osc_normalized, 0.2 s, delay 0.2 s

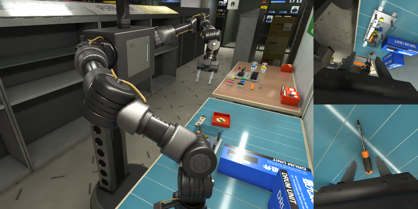R 568 -484 83, 0 0 -100, -77 63 0, 55. L 430 175 314, 0 -67 -74, 100 0 0, 58. Base. Camera 622 -814 661, -38 81 -45, 90 44 2

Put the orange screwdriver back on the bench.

[0.000, 0.000, 0.065, 0.000, 0.000, 0.000, -0.01, 0.000, 0.000, 0.000, 0.000, 0.000, 0.000, -0.05, 0.000, 0.000, 0.000]
